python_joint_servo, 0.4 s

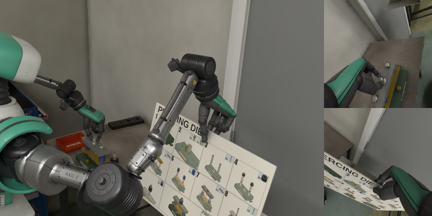R joints 112 76 -64 90 87 -106 12, 443 -439 403, -18 -1 -98, 98 2 -18, 0, tips 16 39 124, 25 50 126, 7 51 124, -10 43 56, -22 42 51. L joints 111 75 -114 132 74 -44 23, 420 164 126, 1 -2 -100, -77 64 -2, 3, tips 15 -33 124, 16 -58 126, 6 -45 62, -10 -42 56, -22 -42 51. Torso joints 259. Base. Camera -213 -1112 907, 55 73 -42, 81 -58 4
right.servo_j([1.947, 1.319, -1.109, 1.569, 1.523, -1.842, 0.210])
right.gripper.move(0.000)
right.move_thumb(0.016, 0.039, 0.124)
right.move_index(0.025, 0.050, 0.126)
right.move_middle(0.007, 0.051, 0.124)
right.move_ring(-0.010, 0.043, 0.056)
right.move_little(-0.022, 0.042, 0.051)
left.servo_j([1.946, 1.316, -1.983, 2.297, 1.284, -0.776, 0.394])
left.gripper.move(0.003)
left.move_thumb(0.015, -0.033, 0.124)
left.move_index(0.016, -0.058, 0.126)
left.move_middle(0.006, -0.045, 0.062)
left.move_ring(-0.010, -0.042, 0.056)
left.move_little(-0.022, -0.042, 0.051)
torso.move(0.259)
base.move(0.000, 0.000, 0.000)

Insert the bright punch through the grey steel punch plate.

right.servo_j([1.950, 1.315, -1.108, 1.565, 1.522, -1.847, 0.211])
right.move_thumb(0.025, 0.075, 0.104)
right.move_index(0.017, 0.029, 0.115)
right.move_middle(0.005, 0.037, 0.116)
right.move_ring(-0.011, 0.042, 0.056)
right.move_little(-0.021, 0.041, 0.051)
left.servo_j([1.946, 1.314, -1.982, 2.297, 1.285, -0.778, 0.396])
left.gripper.move(0.007)
left.move_thumb(0.015, -0.031, 0.124)
left.move_index(0.016, -0.061, 0.126)
left.move_ring(-0.010, -0.041, 0.056)
left.move_little(-0.021, -0.041, 0.051)
